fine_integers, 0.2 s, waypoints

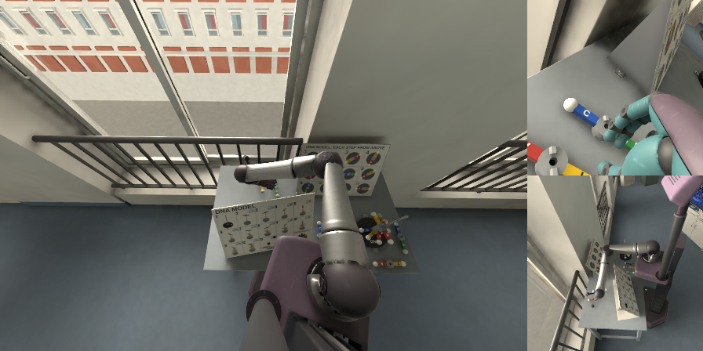R 433 323 64, 9 3 -100, 53 -85 2, 21, tips 15 29 124, 24 65 125, 7 65 125, -10 40 66, -21 39 60. Base. Camera 6 180 920, 47 18 -86, 36 -93 0
43307,32320,6363,-30108,-8719,-1428,2059,1495,2900,12448,2386,6452,12525,675,6468,12499,-957,3984,6614,-2112,3875,5956,0,0,0

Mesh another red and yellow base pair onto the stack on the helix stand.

42810,35016,5167,-29967,-8666,-1243,2002,1493,2910,12448,2383,6407,12524,694,6447,12477,-961,3982,6604,-2094,3867,5960,-3,0,0
